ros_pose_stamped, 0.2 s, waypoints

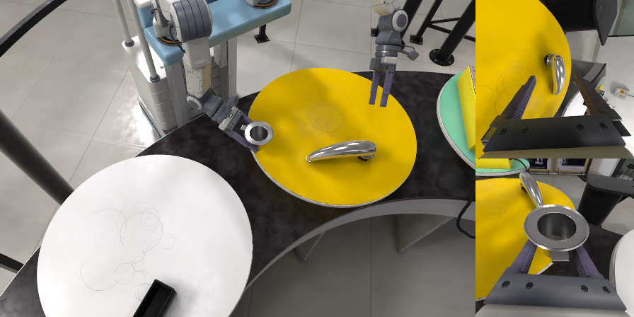R 735 -137 156, 78 44 -44, 49 -87 0, 59. L 866 231 249, 54 -46 -70, 59 -39 71, 80. Camera 1213 -550 1085, -43 29 -86, 55 83 1
right_pose: {position: {x: 0.7349, y: -0.1370, z: 0.1558}, orientation: {x: -0.821, y: -0.216, z: -0.510, w: 0.136}}
right_gripper: {position: 0.0589}
left_pose: {position: {x: 0.8659, y: 0.2313, z: 0.2487}, orientation: {x: 0.821, y: 0.422, z: 0.148, w: 0.356}}
left_gripper: {position: 0.0798}

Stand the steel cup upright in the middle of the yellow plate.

right_pose: {position: {x: 0.7504, y: -0.0671, z: 0.1547}, orientation: {x: -0.809, y: -0.259, z: -0.503, w: 0.162}}
right_gripper: {position: 0.0491}
left_pose: {position: {x: 0.8659, y: 0.2313, z: 0.2487}, orientation: {x: 0.821, y: 0.421, z: 0.148, w: 0.357}}
